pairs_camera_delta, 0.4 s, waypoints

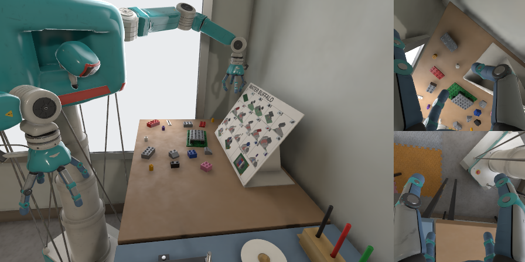R -328 140 520, -6 90 43, 48 -35 80, 126, tips 0 -73 123, 72 0 123, 0 72 123, -72 0 123. L 186 -214 1124, -6 91 41, 100 6 1, 54, tips 0 33 123, 97 0 108, 0 -34 123, -96 0 109. Base. Camera 478, 6 -90 -42

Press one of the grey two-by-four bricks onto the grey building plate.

R: position x=+0 y=+0 z=+0 | L: position x=-5 y=+42 z=+55 rotation rx=+0.7 ry=-10.2 rz=-4.6 grip=+1 thumb thumb_x=+0 thumb_y=+0 thumb_z=+0 index index_x=+0 index_y=+0 index_z=+0 middle middle_x=+0 middle_y=+0 middle_z=+0 ring ring_x=+0 ring_y=+0 ring_z=+0 | base forward=+0 left=+0 turn_left=+0.0
